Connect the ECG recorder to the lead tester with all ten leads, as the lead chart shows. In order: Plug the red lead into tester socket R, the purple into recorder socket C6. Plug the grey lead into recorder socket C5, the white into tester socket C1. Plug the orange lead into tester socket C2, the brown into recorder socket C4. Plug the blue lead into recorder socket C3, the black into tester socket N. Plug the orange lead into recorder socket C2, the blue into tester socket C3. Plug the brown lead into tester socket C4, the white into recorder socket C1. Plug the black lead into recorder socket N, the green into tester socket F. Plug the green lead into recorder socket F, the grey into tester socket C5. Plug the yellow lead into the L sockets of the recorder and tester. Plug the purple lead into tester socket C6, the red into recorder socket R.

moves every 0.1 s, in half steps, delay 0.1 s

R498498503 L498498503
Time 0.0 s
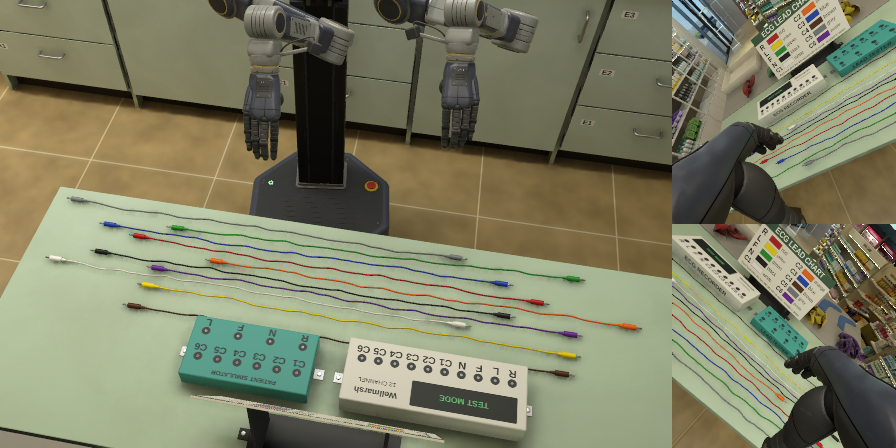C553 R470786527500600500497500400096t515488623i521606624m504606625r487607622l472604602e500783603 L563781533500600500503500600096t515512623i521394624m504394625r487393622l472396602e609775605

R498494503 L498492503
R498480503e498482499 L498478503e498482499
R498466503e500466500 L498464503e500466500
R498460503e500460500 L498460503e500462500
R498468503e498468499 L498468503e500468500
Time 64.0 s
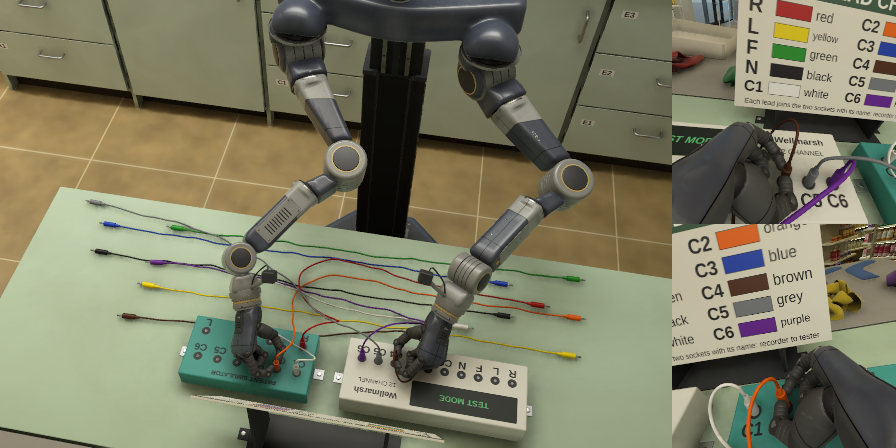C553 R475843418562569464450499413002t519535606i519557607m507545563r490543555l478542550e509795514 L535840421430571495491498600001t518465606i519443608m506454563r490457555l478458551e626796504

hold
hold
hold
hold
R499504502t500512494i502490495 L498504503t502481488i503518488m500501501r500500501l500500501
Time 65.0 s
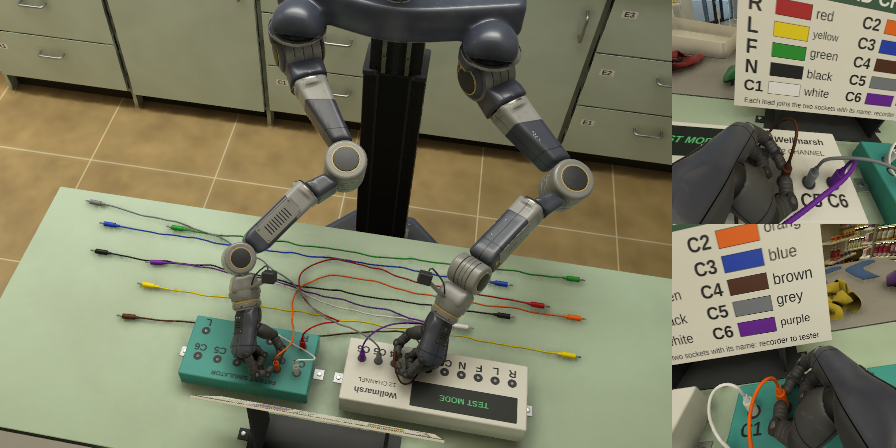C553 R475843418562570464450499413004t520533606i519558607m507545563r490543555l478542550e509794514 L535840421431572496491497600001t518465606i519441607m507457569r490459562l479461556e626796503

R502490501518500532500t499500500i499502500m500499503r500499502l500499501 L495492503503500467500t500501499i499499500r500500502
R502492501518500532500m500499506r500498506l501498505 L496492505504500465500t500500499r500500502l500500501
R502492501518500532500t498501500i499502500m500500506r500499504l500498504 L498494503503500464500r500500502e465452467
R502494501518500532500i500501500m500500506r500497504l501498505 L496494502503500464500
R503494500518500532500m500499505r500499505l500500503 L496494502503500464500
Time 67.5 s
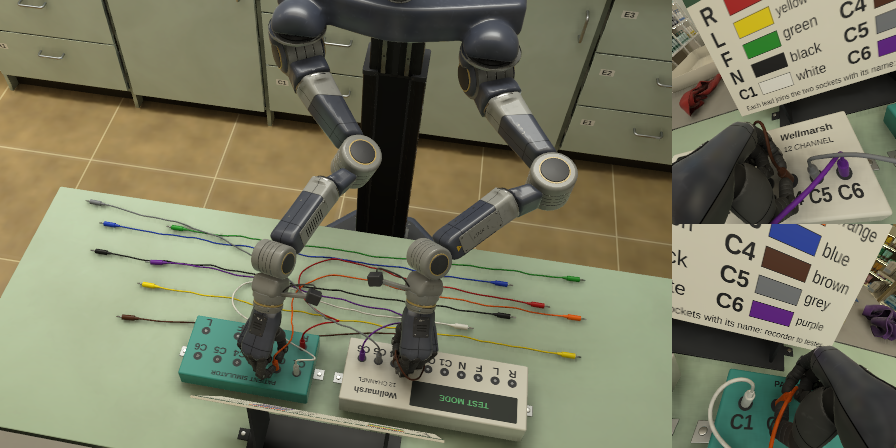C553 R475842419521597488451500413002t518534606i518557608m507544574r490540566l479540559e515793516 L536839421476597499489498599002t518467606i519443608m507457574r490459566l479461559e612779491

Rt502518489m500500497r500500497l501500498 Lt502482490m500500497r500500497l501500497
R500504503t501516491i503486491m500500497r500500497l501501498 L499502504t502481489i504517489m500500497r500500497l501500497
R499508504t500511494i502490494m500500497l501501498 L499506504m500500497
R499512504t500510495i502491495m500500497r500500497l500500498 L499510504t502481489m500500497r500500497l500500498
R499516504t501512494i502489494m500500497l500500498 L499514504i504518488m500500497l500500498
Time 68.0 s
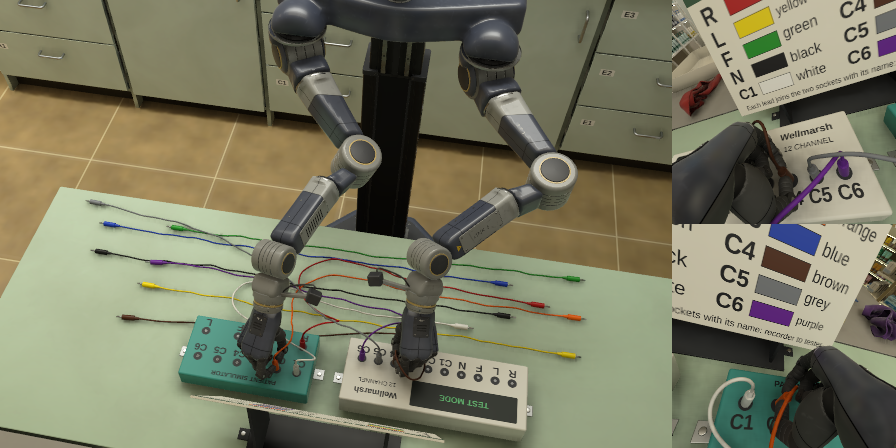C553 R474842419521597488450499413001t518535606i519557607m507544569r491540561l479540555e515793516 L536839421475597499489498599000t518465606i518443608m507456569r491460561l480461555e612779492

R499518504t501514493i503487493m500500497r499500497l500500498 L499518504m500500497r499499497
R499520504t501515492i503485492m500500497l500500498 L499520504
R500522503t501517490i503484490m500500497r500501498l500501498 L498522506m500499497l500499499
R500524503t502519490i504482489m500501498 L498524506e494504498
R500524503l500501499 L499526504r500499499l500499499
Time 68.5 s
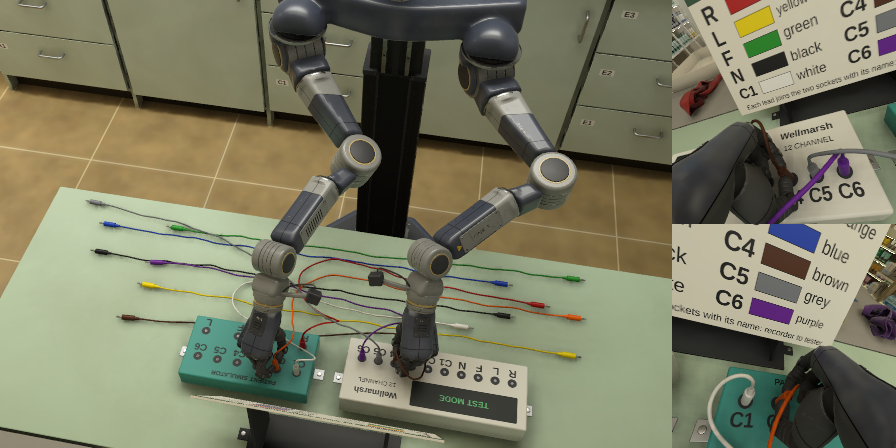C553 R474843419521597487450499413001t518535605i519558607m507544564r490540557l479541552e514794516 L536840421475597498489499599000t518465606i519443607m507456565r490459558l479461553e612780492

R499522504t502518490r499501499 L498520503
R501520506 L499518504
Lr500499499l500499499
Rr500502499
hold
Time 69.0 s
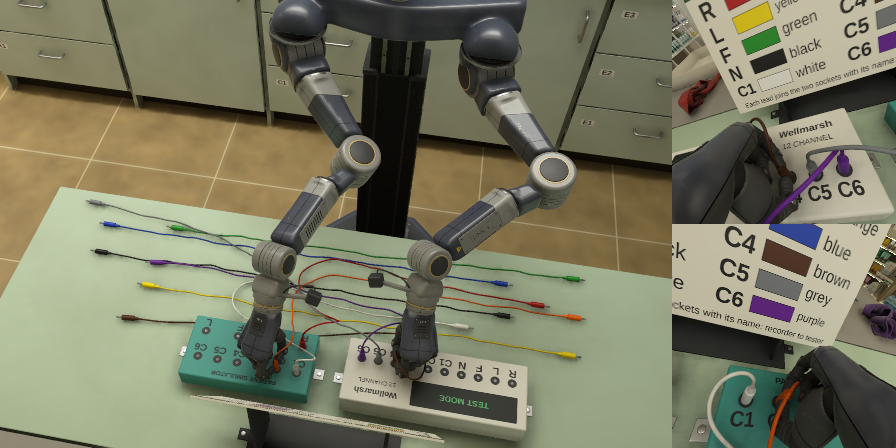C553 R474844419520597487450499413001t518535605i518558607m507545563r490541556l478542551e514794516 L536841421475597498489499599001t518465605i519443607m507455563r490458557l478459551e611780492

hold
hold
hold
R502520504 L499520504
L499522504
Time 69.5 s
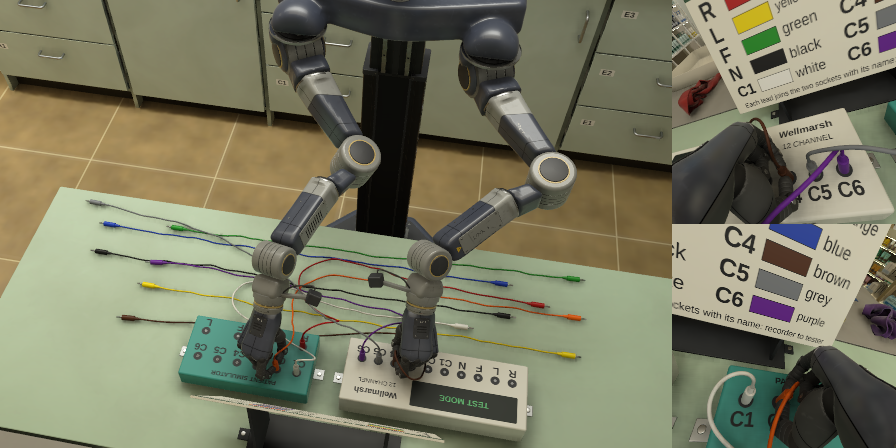C553 R474844419520597487450499413001t518535605i518558607m507545563r490543556l478542551e514795516 L536841421475597498489499599001t518465605i519443607m507455563r490457556l478459551e611780492

R502522504 L499524504
L499526504
R502524504e502502501
R502520504
hold
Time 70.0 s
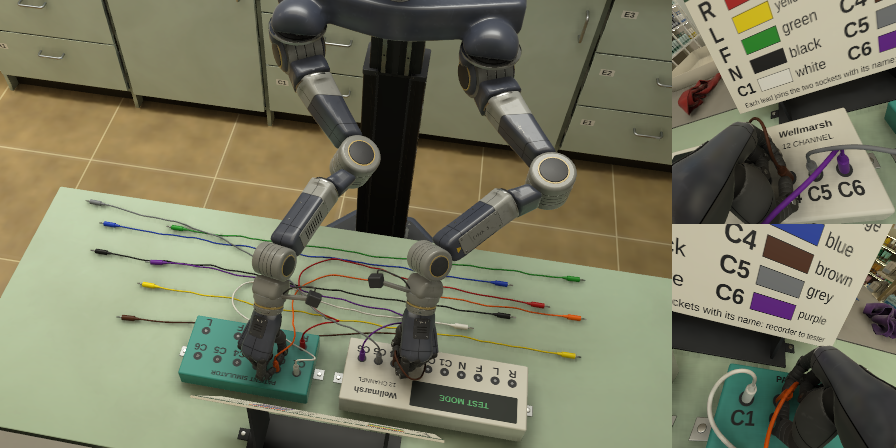C553 R474845419521597487450499413001t518535605i518558607m507545563r490543556l478542551e514794516 L536841421475597498489499599001t518465605i519443606m507455563r490457556l478459551e612780492

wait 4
R502520504
R502522504
R502524504
R502526504
hold
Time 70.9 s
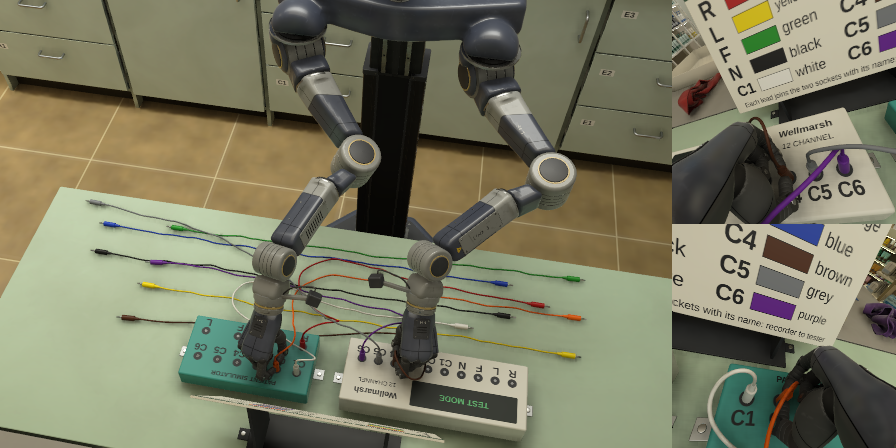C553 R474845419521597486450498413001t519535605i518558607m507545563r490543556l478542551e515794516 L536841421475597498489499599001t518465605i519443606m507455563r490457556l478459551e611780492

L498524506504500498500
hold
hold
R502514504t501510495i502490495 L498512503t501490495i502510495
R500504503t500500501i500499500 L499502502t499500500i500501500
R500502503t500498500i500501500 L498500503t500502500i500499500
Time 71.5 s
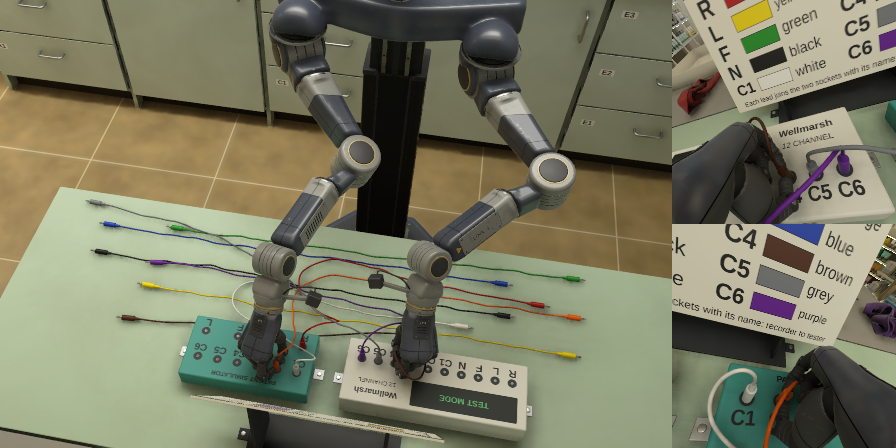C553 R474845419521597487450499413001t519535605i519558607m507545563r490543556l478542551e514794516 L536841421475597499489498599001t518466605i519443607m507455563r490457556l478459551e611780491

Rt500497501i500503500 L498500503t500503501i499497500
Rt500496501i499504500 L500498503t500504501i499496500
R496498505t500496500i499504500 L503496502t500504501i499496500
R491492508t499498499i499504500m500499504r500499502l500499501 L510492503t500502499i500496500m500501502r500501502l500501501
R483486515t499499500m500499506r500498506l501498505 L518486504t500501500i500497501m500501506r500501504l500501503
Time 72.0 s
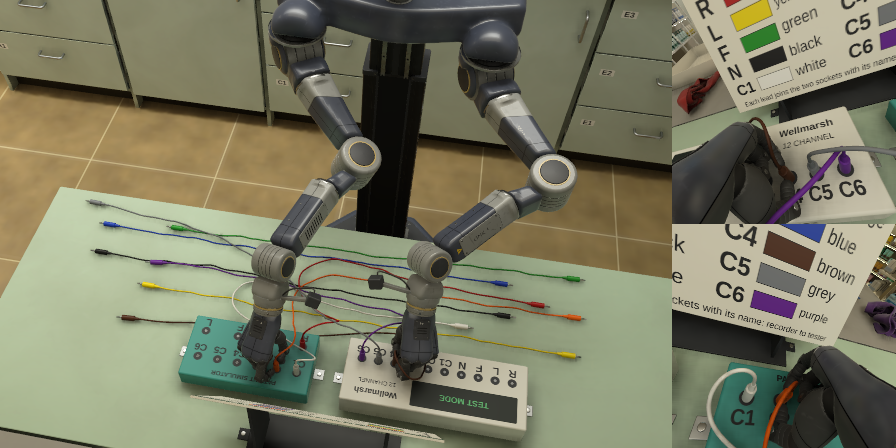C553 R474845419521597488451500413009t519530606i518562607m507545563r490543556l478542551e515794516 L537841421476597500489497599008t518471606i518439607m507455563r490457556l478459551e612780492

R466474524m500500506r500499505l500499504 L528478507l501502506e522484507
R449464536499500502500m499500506r500499503l500499503 L537470511i499499501m500500506r500501506
R433460546501498508500m499500505r500500502l500500502 L547466522499502494500t499500500m499500506
R427460554505494517500r500500502e493488492 L549464531498504486500r500501505l500500503
R421464558508494522500m500500502r500500502l501500502 L550468540499504479500i500499500m500500502r500500502l500500502
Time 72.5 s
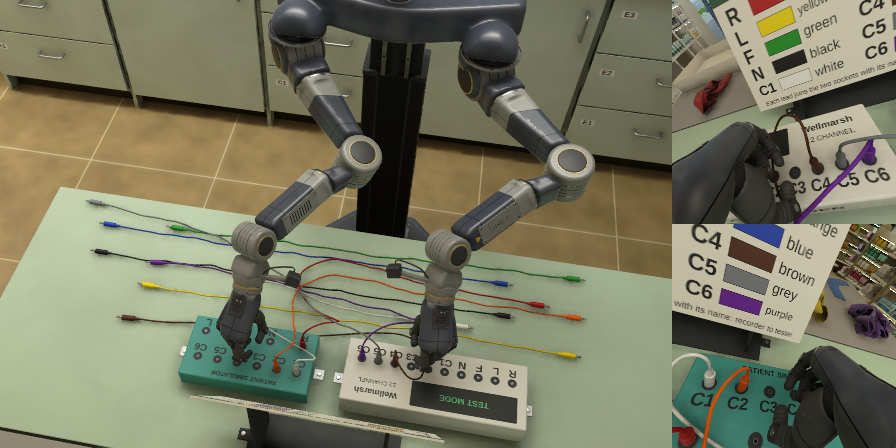C553 R461837428516598489452498413010t518529606i518564607m506543573r490541562l478540556e515793516 L547834424478598499490498599009t518471606i518436608m506457573r490459564l479461557e620776495

R420468559508494522500r500500502 L552470544497504475500m500500501r500500502
R419474561508494522500r500500502l500500502 L551474548498506473500l500500501e525458517
R419478561508494522500r500500502l500500502e482506494 L550478552498506473500e526456518
R418480562507494521500 L551482555498506473500e527464521
R419482564507496521500r500499501 L549484557497506475500e524466521
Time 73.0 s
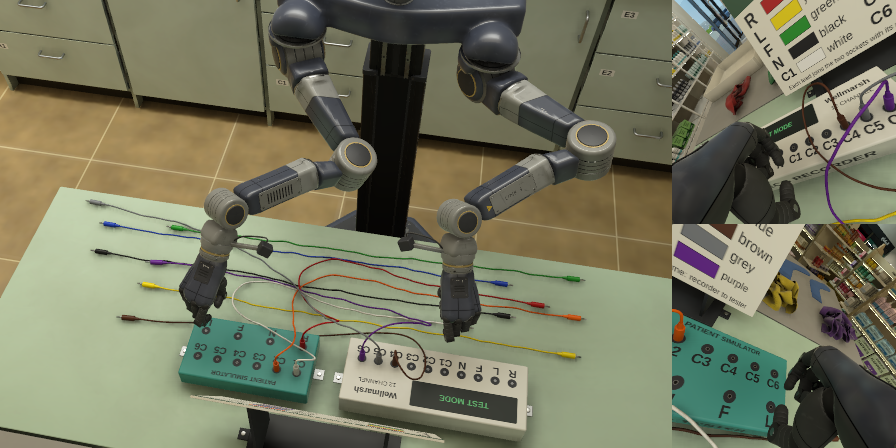C553 R439829444496600496457495410010t518529606i518565607m506543574r490541565l478540559e512793514 L562827436502600497495503600010t517471606i518435608m506457574r490460566l478461559e629765500

R421488565507496521500r500499501 L548492558499506476500e523470523
R418488562507494521500 L548494558499506476500e520470523
R418492562505494519500 L547498560499506476500e520474523
R419496564505496519500 L546502562499504476500
R419500564507496521500 L546506562499504476500e516504518
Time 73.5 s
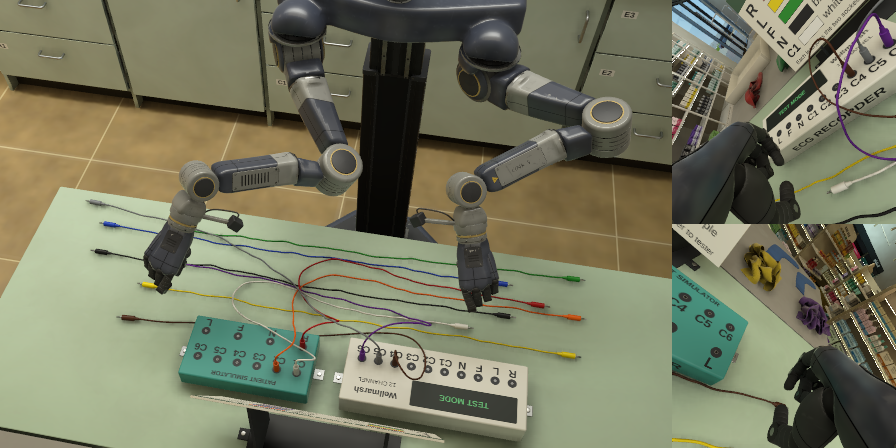C553 R416826462477597501463493407010t518529606i518565607m506543574r490540566l478540559e505796513 L577825452524597494502506600010t517471606i518435608m506457574r490460566l478461559e636756507

R419502564507496521500 L546512562498506473500e522516517
R419506564507494521500 L544518560498506473500e511506511
R419510564507494521500 L541522558498506473500e508496506
R419516564507496521500 L541526555498506473500e500498500
R420520562505494522500 L538534553498506473500e496504492
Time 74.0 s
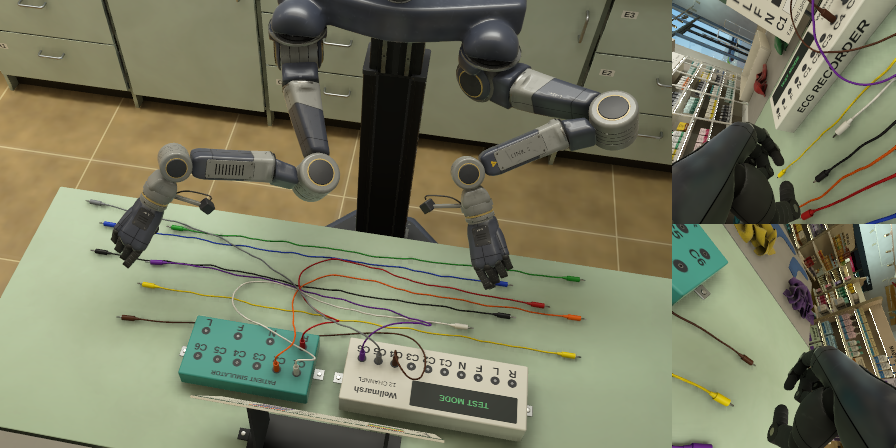C553 R393828479459591506469492405010t518529606i518565607m506543574r490540566l478540559e493803513 L590829467546588489509507599010t517471606i518435608m506457574r490460566l478461559e641756512

R423528562507494523500 L534542547498506473500e485516480
R426536559507494526500 L529546541498504473500e478524470
R429546554508492529500 L524548534498504473500
R439554549508492529500 L519548525497504475500
R454556535507494523500 L512544514497504485500
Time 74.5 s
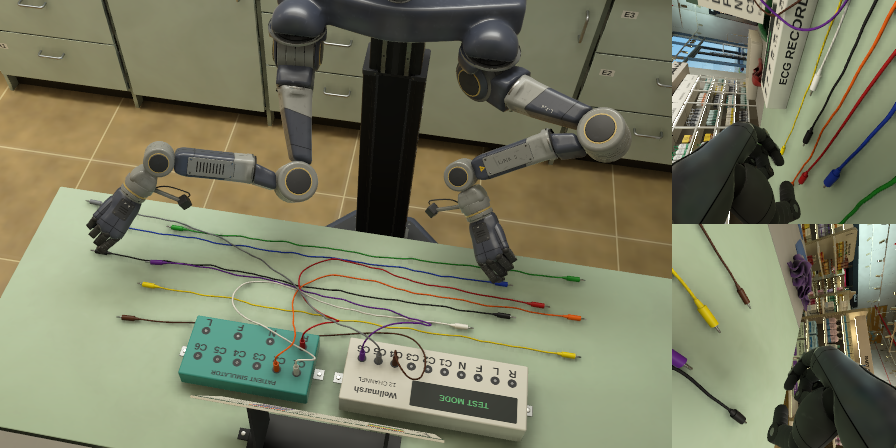C553 R372837495438578509477493403010t518529606i518565607m506543574r490540566l478540559e481815519 L599841478566574485516506599010t517471606i518435608m506457574r490460566l478461559e637761507

R470554522505496517500 L507538508499502494500
R483544512503498510500e498522522 L505532504
R493534505 L503524502
R499518502 L502514501
R500506503
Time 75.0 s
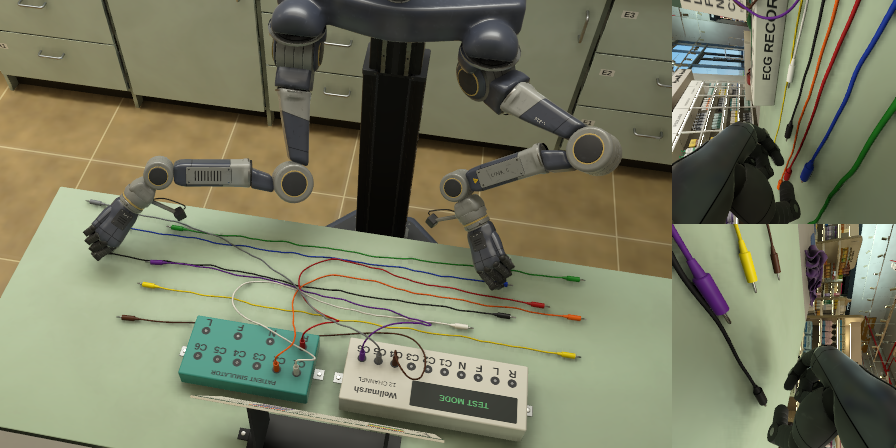C553 R366849499430571510480494402010t518529606i518565607m506543574r490540566l478540559e479824528 L601849479569570483517506598010t517471606i518435608m506457574r490460566l478461559e634770503

hold
hold
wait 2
R500498500
R501496498
L502500501
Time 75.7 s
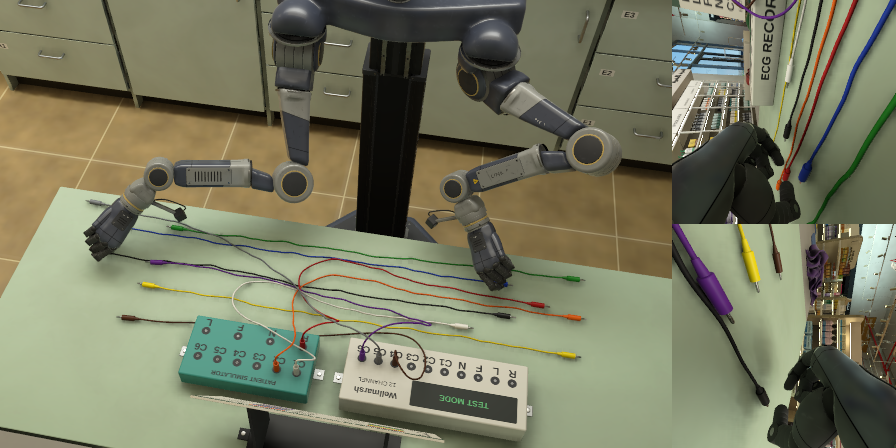C553 R366849498430571510480494402010t518529606i518565607m506543574r490540566l478540559e479824528 L601850479569570483517506598010t517471606i518435608m506457574r490460566l478461559e634770503

hold
hold
hold
R499516504500496500500t500502500i500499500 L499514502t500498500i500502499
R499530504500492500500t500508497i501493497m500500498r500500498l500500499 L499528502t501492498i501508497m500500498r500500498l501500499e487516490
R499532504t500502499i500498499m500500501r500501500l500499500 L499528502t500497499i500503499m500499500r500500499l501500500e491518493
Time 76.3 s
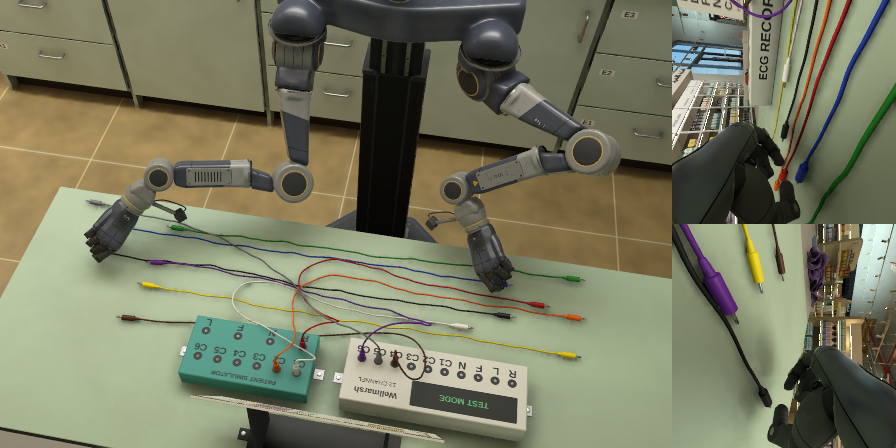C553 R366852498430571509482494402008t518530606i518564607m506543574r490540566l478540559e479825529 L601852479569570483517506598008t517470606i518436607m506457574r490460566l478461559e633771503

R499526504t501508497i501493497m500500498r500500498l501500499 L500522503t501492497i501508497m500499498r500500498l500499498e494514495
R500520503t500499501i500500501m500500501r500500501l501500501 L500518503t500502501i500500501m500500501r500500501l500500501e494516498
R500514503t501504499i501494499m500500498r500500498l500500499 L500514503t501497499i501505499m500500499r500500499l500500499e498512499
Rt499496502i499503502m500500502r500500501l500500501 Lt500504502i499496502m500500502r500500501l500500501e497504498
Rt500496502i499503502 Li499496502r500500501
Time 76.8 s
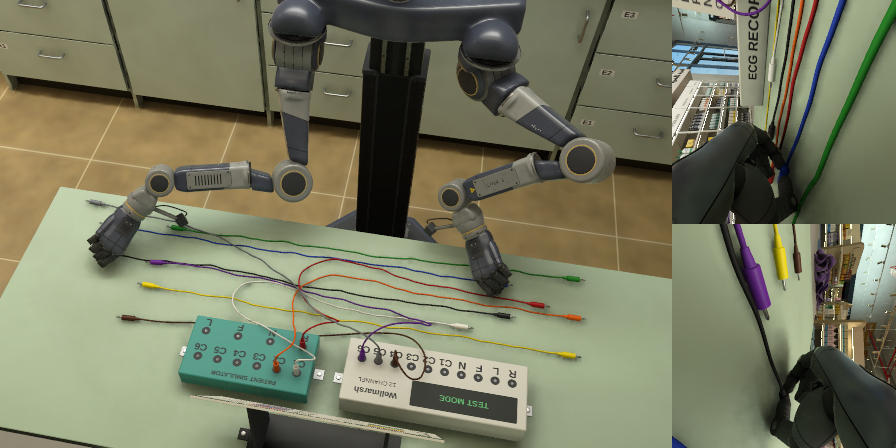C553 R366857499429570508484494402001t518535604i519559606m506543572r490540564l479539559e479827532 L601857479569570483517507598001t518465605i519441606m506457572r490460565l479461558e632775502

Rt500495503 Lt500504502i499496502
Lt500504503i500499501
Rt501496503i500502501 L500502503
Ri500501501
Rt501503501i501495500 Lt501497501i501505500
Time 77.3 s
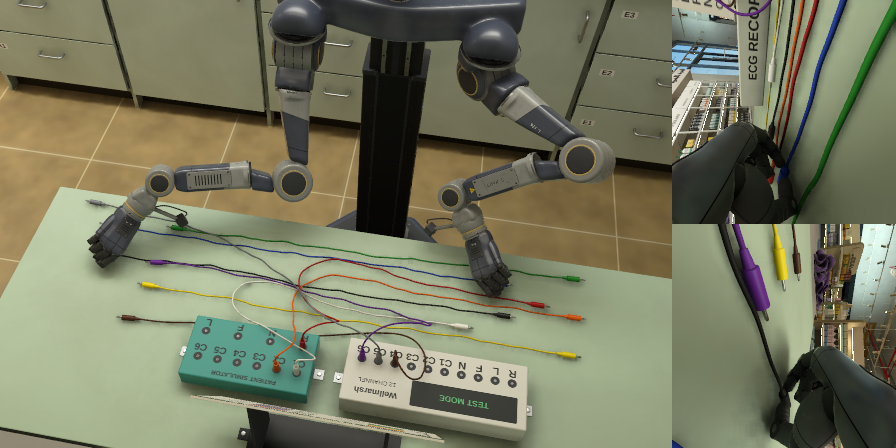C553 R366857499429571508484494401005t517533606i518562608m506543574r490540566l479539560e479827532 L600857479569570483517507598005t517467606i518438608m506456574r490460566l478461559e631775502

hold
Ri501494499 Li500506499
Rt501501500i500499500 Lt501499500i500503500
Rt501504497i501494496m500500499r500500499l500500499 Lt502496497i501506496m500500499r500500499l501500499
Rt502511493i502487492m500500497r500500497l500500497 Lt503488493i503512492m500500497r500500497l501500497
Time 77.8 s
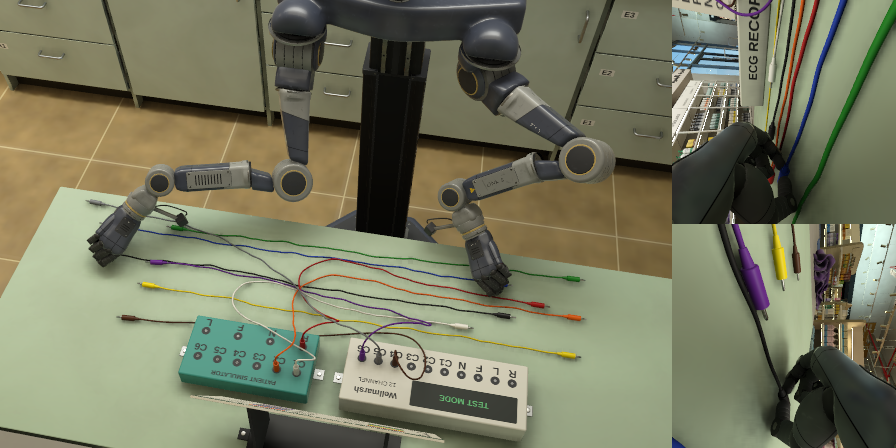C553 R366857499429570508484494402001t517535606i519559608m506543574r490540566l479539560e479827532 L600857479569570483517507598001t517465606i518442608m506456574r490460566l478461559e631775502

R500504500t503517489i504482488 Lt503482489i504518488
Rm500500497r500500497l501501497 Li502517489m500500497r500500497l501500497
R502500501t503518490i504482489m500500497r500500497l501501498 L499500504i501518489m500500497r500500497l500500498
R502490501m500500497l501501498 L500490503t503482489m500500497l500500498
R504476501t503518489m500500497r500500497l500500498 L499474502t503483490i503517490m500500497r500500497l500500498
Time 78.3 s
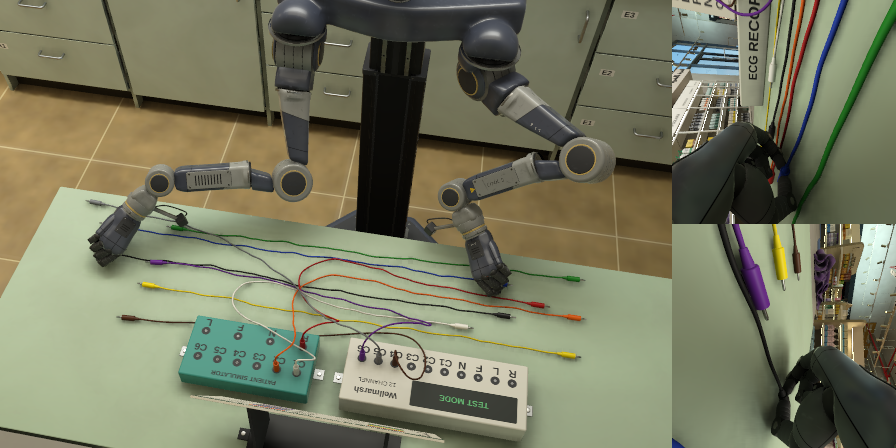C553 R366857499430571508484494402000t517535606i518558608m506543569r490540561l479540555e479827532 L601857479569571483517506598000t517465606i519442608m506456569r490460561l479461555e631775502

R508458499t502515491i503485490m500500497l500500498 L492458504t502487492i502513492m500500497l500499498
R514446501t501511494i502489493m500500497r500501497l500500498e509484482 L486448504t502492495i502509495m500500497r500499497l500499498
R517442501t501508496i501491495m500500497r500501497l500501498e509482479 L483444505m500500497r500499497l500499498
R513452500m500500497l500501498e506484482 L486452504m500500497l500499498
R507476501m500501498r499501499 L495476503m500499498r499499498
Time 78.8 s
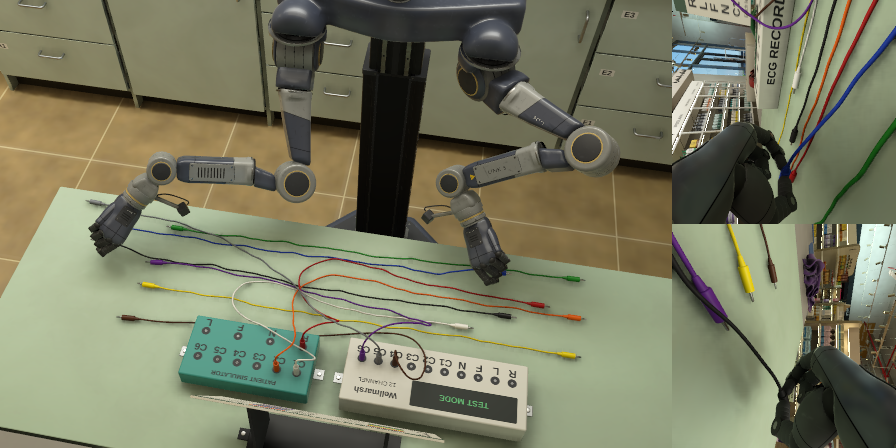C553 R369845498429570507484494401000t517535606i518557608m506543565r490541557l479541552e480825528 L597845480569571483517506598000t517465606i520443608m506456565r491459557l479459552e632769502

L499494502
R500500503
Rm500501499r500502499 Lr500498500l500499500
hold
R503496500498500499500 L500496500499500502500
R519474495494502488500 L494476488500498513500
R543450488490504477500 L489454476500496526500
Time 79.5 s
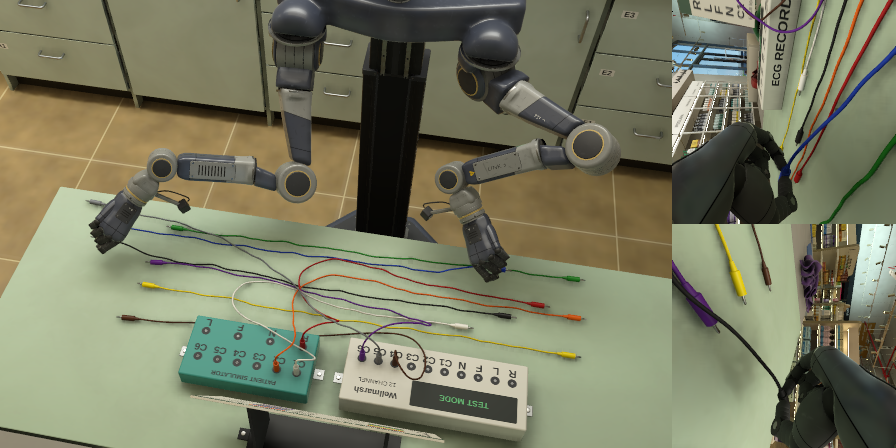C553 R370843498430571507484494402001t517535606i518557608m506545562r490543556l478541551e481824527 L597843480569571483517507598001t517465606i520443608m506455563r490457556l478458551e632767502

R565440485488506470500t501509495i502491494e519450456 L485444468500494533500e541454545
R579444484488506467500e531448458 L480446464498494534500e537464544
R587454480488506467500t501511494i502489493e538454469 L475452460497494536500e531478538
R590462479488506467500t502513493i503487492e544460476 L473458461497494536500
R591468478489506469500t502515491i503485490e549464483 L471464459498494534500
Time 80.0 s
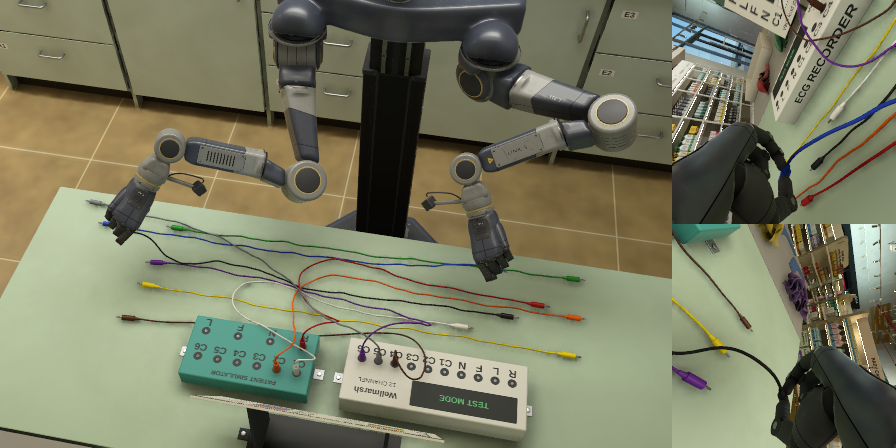C553 R388830493451587501477488403001t517535606i518557608m506545562r490543556l478541551e487812518 L591830470547587486509511599001t517465606i520443608m506455563r490457556l478458551e642758513

R593472476491506470500t502517490i504484489e554466489 L470468461498494534500
R594476475489506471500t502519488i504482488e558466495 L468472460497494536500
R594480475488506470500e560468499 L467476461497494536500
R595482473488504470500t502517490i503484489e559470503 L467480461497494536500
R595484470488504470500e559470509 L464484462497494536500
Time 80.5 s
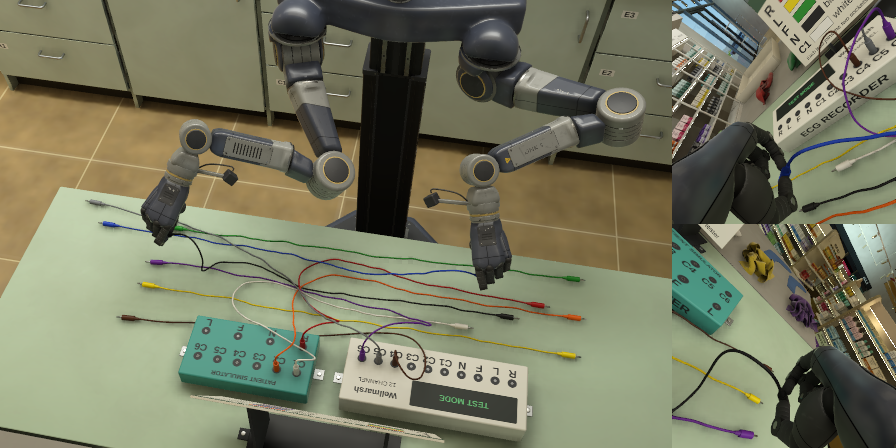C553 R415823485476597493468485406001t517535606i518557608m506545562r490543556l478541551e503803516 L581823459516598487499513599001t517465606i520443608m506455563r490457556l478458551e646760518

R593488466489506469500t501512493i502488492l500501499e560470511 L464488462498494534500
R590492464488506467500t501508496i500491495e556470513 L464490462498494534500
R587496461486506466500e552470515 L466492463497494536500
R583498459486506466500e546468516 L466494463497496536500
R576500455487504464500e539470513 L467498464498496534500
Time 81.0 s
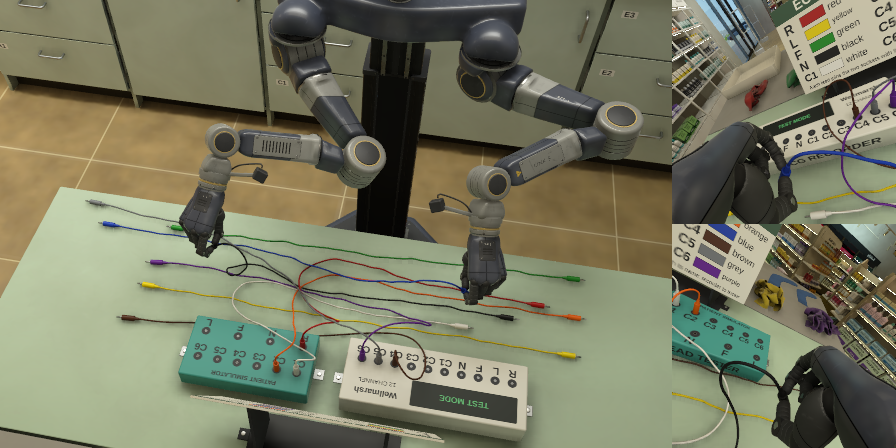C553 R441821475505598482458485410001t517535606i518557608m506545562r490543556l478542550e519795519 L571820448484598486489513599001t517465606i520443608m506455563r490457556l478458551e647769517

R567504454487504464500e527472508 L469502465500494536500t502489495i501510494
R554510454487506464500e518474504 L470506464500494536500t502490495m500499499r500500499
R546514452487506464500 L472508465500494536500t502491496i501508495
R534518450490506464500 L473512466500494536500t502490495i501509495
R524522450490506464500 L473516466500494536500
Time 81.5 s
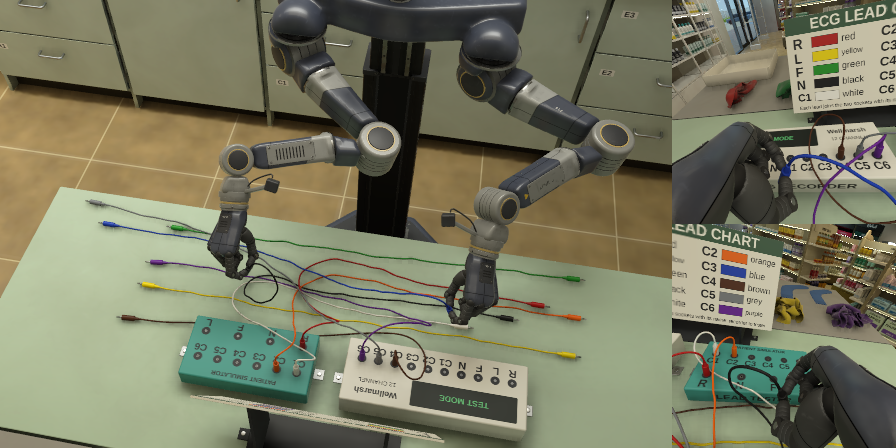C553 R460822461535588469450490414001t517535606i518557608m506545562r490543556l478542550e526788521 L561820437454587485481507598001t518465606i519443608m506455562r490457556l478458551e645782516

R514526450489508466500t501509495i502491494l500500501 L476520466498492534500
R507530449488508467500t502511494i503489493 L478524467500494533500
R500534452491504475500t502513492i503487491e469500481 L480530467500496523500i501508495e479536491
R496536456496502489500t502515491i501485490e472504483 L483534466501496511500t501490495i501509495e476520481
R494530465t503516491i500484489 L485532473i502508495e478514483
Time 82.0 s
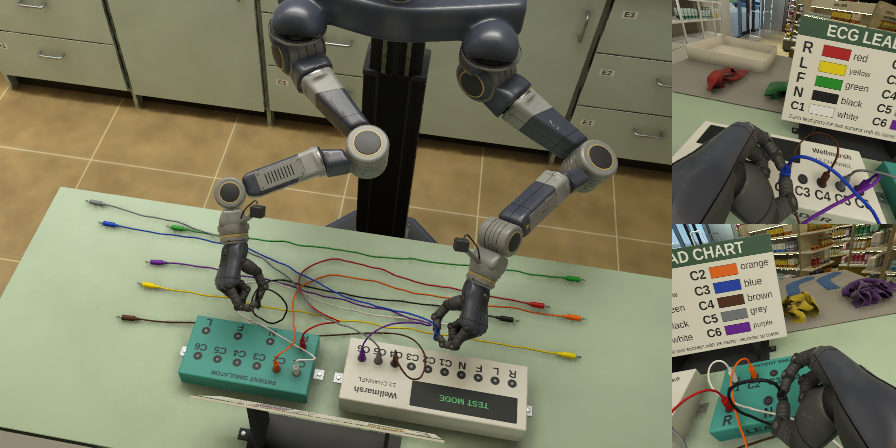C553 R465829446558571460444499417000t517536606i522557608m506545562r490543556l478542551e520786516 L554826427431570482474500597002t518465606i518443608m506454562r490457556l478458551e640796516

R493524477t503518489i502482487 L492524481499500502500t501491495e483508486
R494514488t503517490i502483488 L496512492e491504493
R498504499500500500500t502513492i502487491l501500499 Le494504495
Rt502508495i501491494m500500499r500500499
Rt502508496
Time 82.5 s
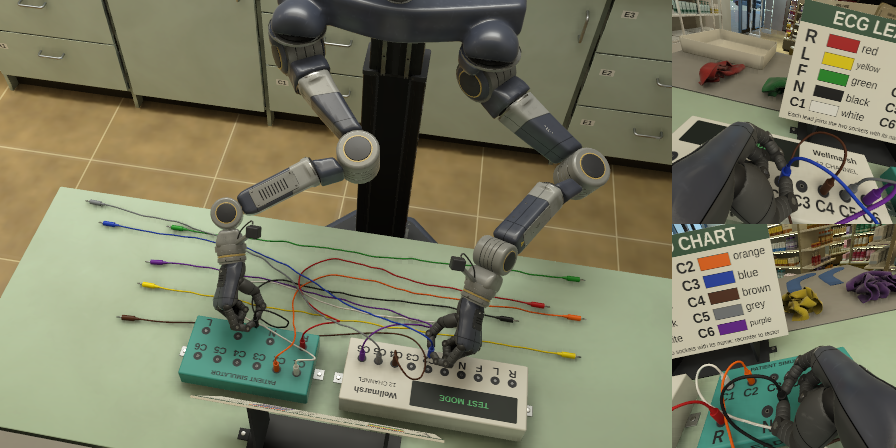C553 R464835440558570459443499418001t517535606i520557608m506545562r490543556l478542551e516788515 L552832422430569482474499597002t518465606i520443608m506454562r490457556l478458551e636798514

Rm500501500 L499498502
Ri501492495m500500501
R498500503
L498498503
hold
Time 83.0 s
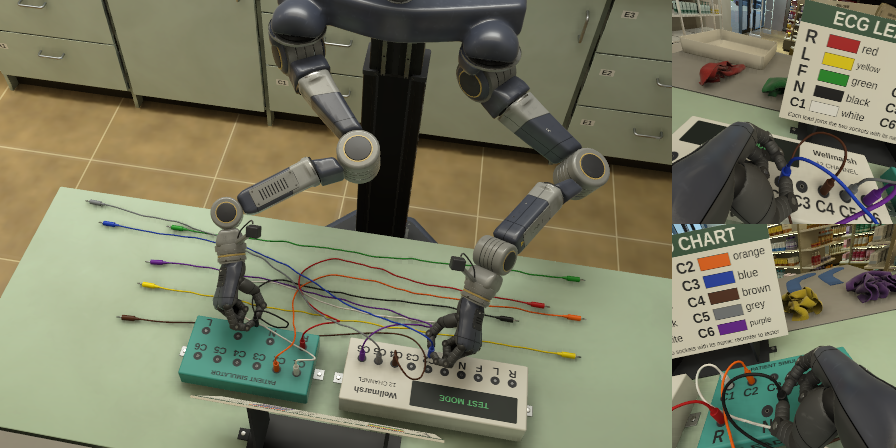C553 R464835440558570459443499418002t517535606i519557608m506545562r490543555l478542550e516788515 L552832422430569482474499597002t518465606i520443608m506454562r490457556l478458551e636798514

hold
hold
hold
R515500491 L480498497
R529502480498500499500 L461500492
R530506478 L459504491
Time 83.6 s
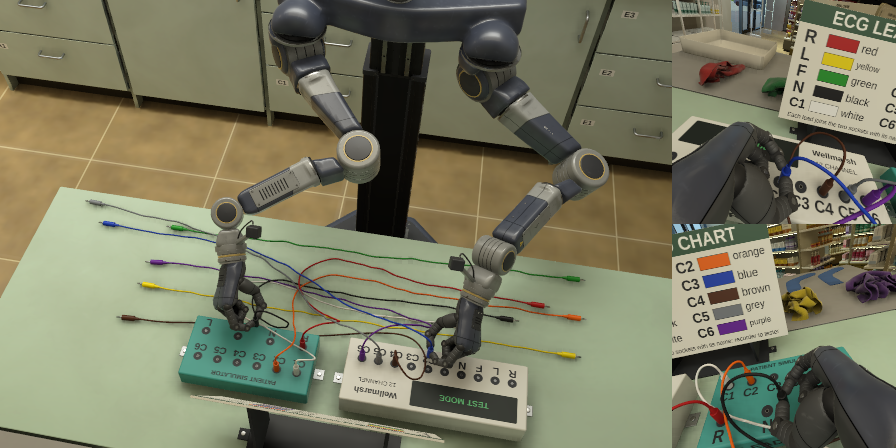C553 R465835439558570459443499418002t517535606i519557608m506545562r490543555l478542550e517788515 L551832421430569482474499597002t518465606i520443608m506454562r490457556l478458551e635799513

R522512485498502499500 L469508494
R515512491 L480512497
R508512496498500499500 L487512500
hold
L498500503
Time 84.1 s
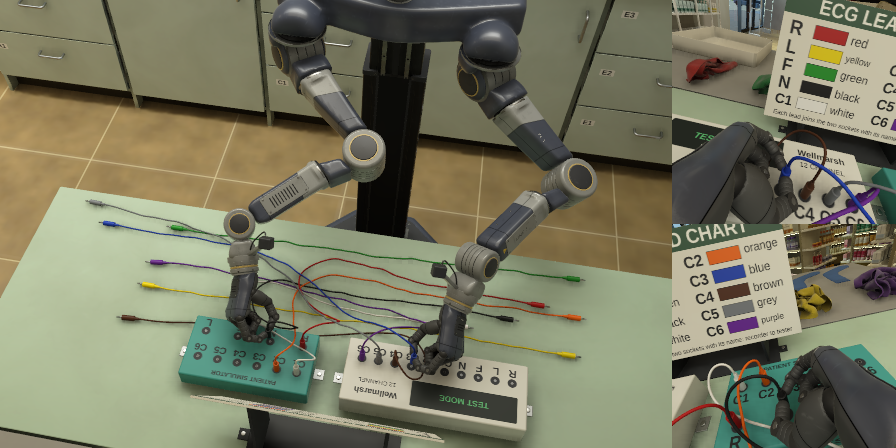C553 R471838434559569458443499418002t517535606i519557608m506545562r490543555l478542550e519789517 L543835419430569482474499597002t518465606i520443608m506454562r490457556l478458551e630801509

hold
R500500503
hold
hold
hold
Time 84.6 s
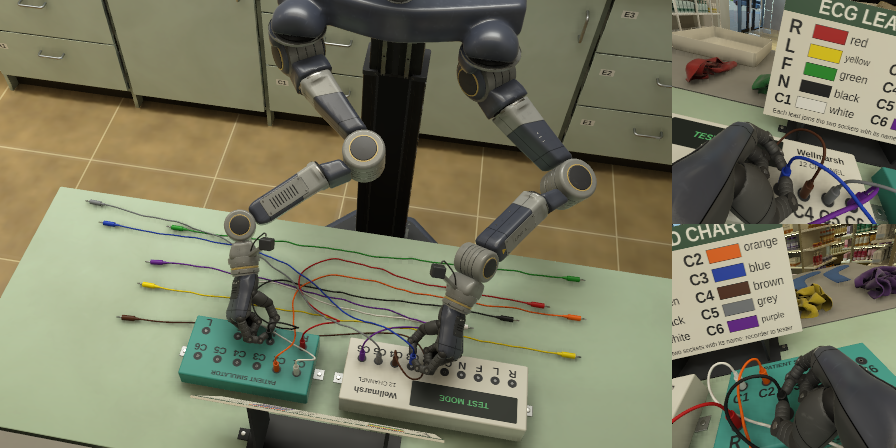C553 R471839434559569458443499418002t517535606i519557608m506545562r490543555l478542550e519790517 L543835419430569482474499597002t518465606i520443608m506454562r490457556l478458551e629801509

L499500502
L500502503
R498502503 L499502504
R498504503 L499504504498500499500
R499506502 L498504503e498496496
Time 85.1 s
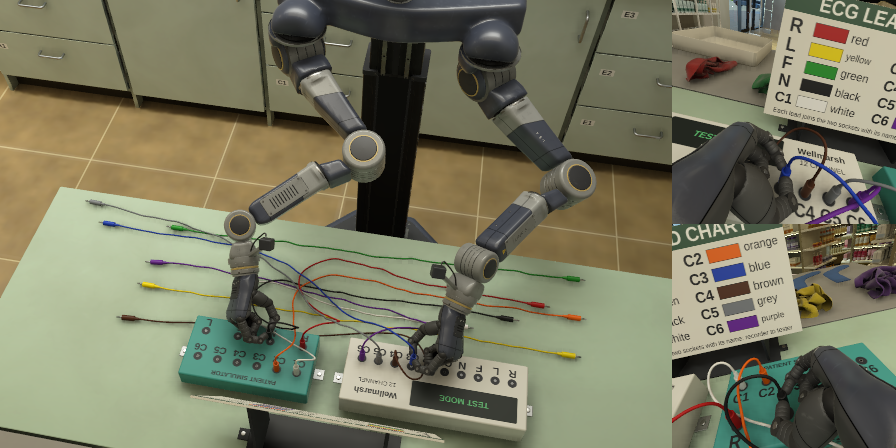C553 R471839434559569458443499418002t517535606i519557608m506545562r490543555l478542550e519790517 L543836419430569482474499597002t518465606i520443608m506454562r490457556l478458551e629802509

R500506503 L499506502
R500508503 L499506502
R499510502 L499510502
R499510502 L499512502t501490495i501509495
R500512503t501511494i502490494r500500501l500500501 L498514503t501488494i501511494
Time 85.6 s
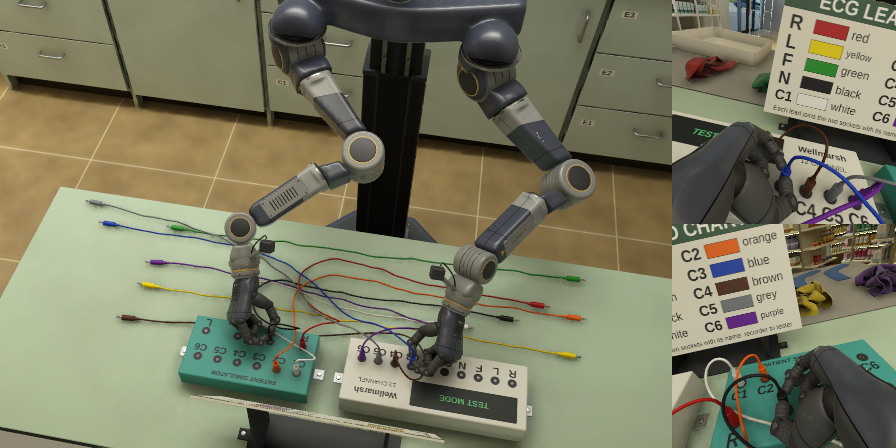C553 R471841434559569458443498418002t518534606i519557608m506545562r490543555l478542550e519791517 L543837419430569481474500597002t518465606i520443608m506454562r490457556l478458551e629802509

R500516503t501513493i502489493 L498516503t501486493i502513493
R499516502t501515492i501487492 L498514503t501484491i502515491
Rt501516491i499486491 L498512503t501482490i503516490
Rt502518490i499484490 Lt501481489i504518489
Rt502519489i501483489 Lt501480488i503519488
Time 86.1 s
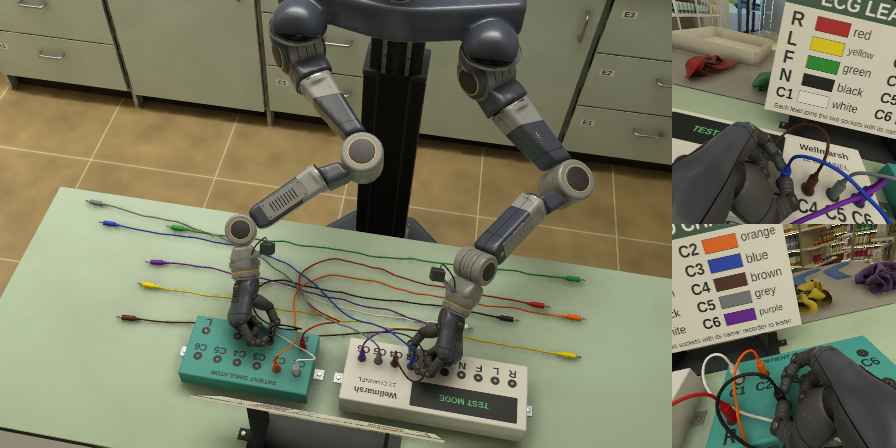C553 R471843435559569457443498418001t518535606i521557607m506545562r490543556l478542551e518792517 L543839420430569481474500597002t519465606i519443608m506454562r490457556l478458551e629803510

hold
Rt502515491i503487492 Li503518488m500501501
R499504502t501505498i501495498 L498504503t501485491i502513491m500501503r500501502l500501501
R499500502t500499500i500501500e501492498 L499500502t500495497i500503497m500502507r500502506l501502505
Rt499498500i500502500 Lt499502501i499496500m500501507r500501506l501502505
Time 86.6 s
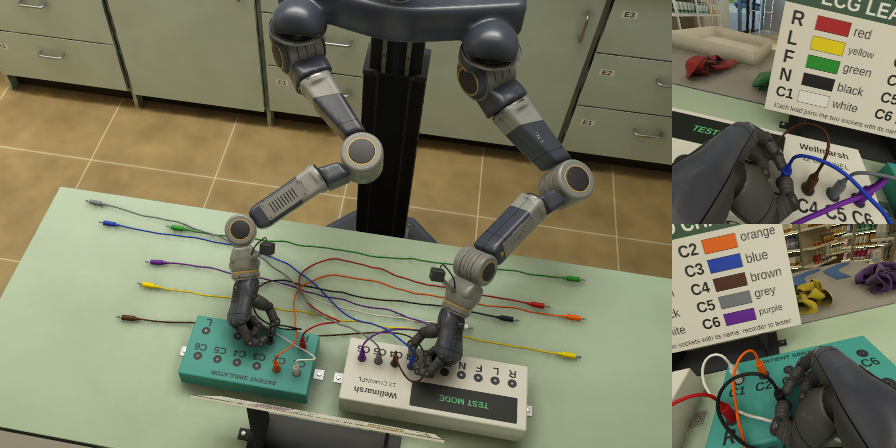C553 R471843435559569458443498418001t518535606i519556607m506545562r490543556l478542551e518792517 L543839420430569481474500597001t519465606i519443608m506455563r490457556l478458551e629803510

R499498502500500503500t500496500i500504500 L498498503502500497500t499503501i499495500m500500506r500502508
R500496503507500513500t500497500 L498496503504500485500t499504501i499495501m500500502r500501505l500500502
R500492503516500525500t500499500i500503500m500499503r500498502l500499502 L496492502507500472500m500500502r500501503l500500502
R502490501519500530500m500498507r500498504 L498492503510500465500t500501500i500499500m500500502r500500501
R503492500522500530500i499501500m500498507r500498507l501498505 L496494502511500463500l500500502e472442455
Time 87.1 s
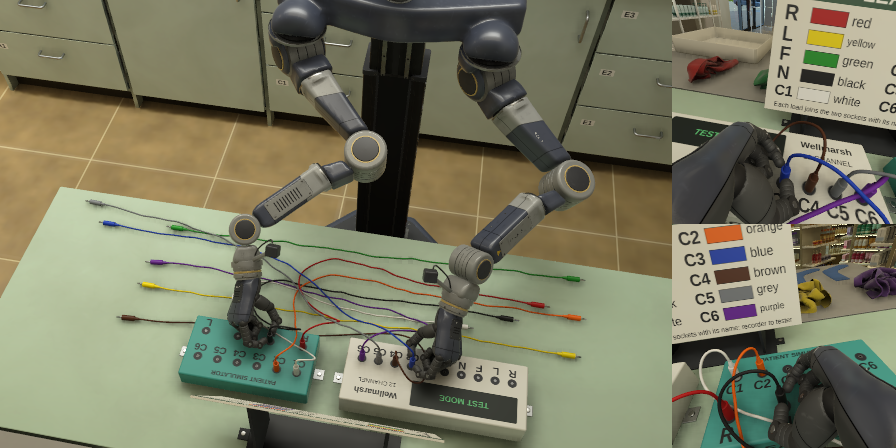C553 R471843435552577462443498418006t518531606i519561607m506545563r490543556l478542551e521791518 L543839419438577484474499597006t518469607i518437608m506456571r490460565l478460557e627799506

R501494498522500530500m500500507l501499503 L496496502509500463500i500501500m500500502
R501494498521500532500m500501505l501498505 L496496502509500463500m500500502
R503494500519500530500i500501500m500500502r500500502 L496496502511500463500l501501501
R503492500519500528500m500500502r500500502e509492505 L494494501509500466500
R500494500512500517500r500500502l500500502 L496496502505500478500
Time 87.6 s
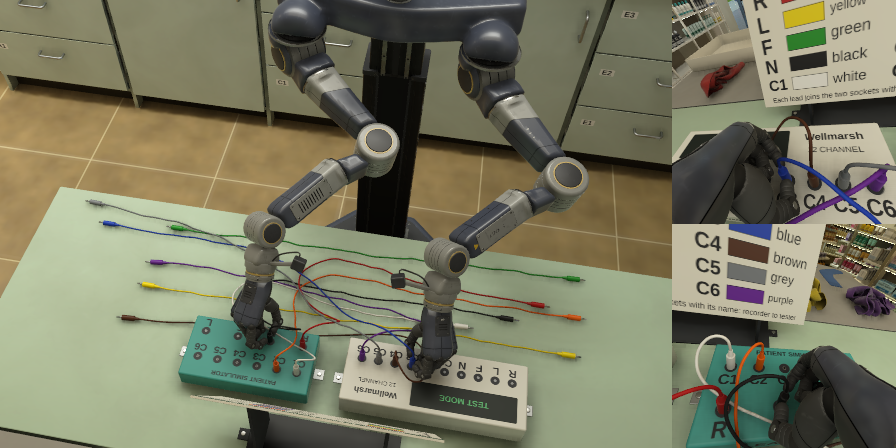C553 R470842435527594479443498418006t518532606i518562607m506544573r490541564l479539558e526789521 L544839420468594492474499596006t518469607i518438608m506457574r490460566l478460559e618786496

R499498502
hold
hold
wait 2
R499500504
hold
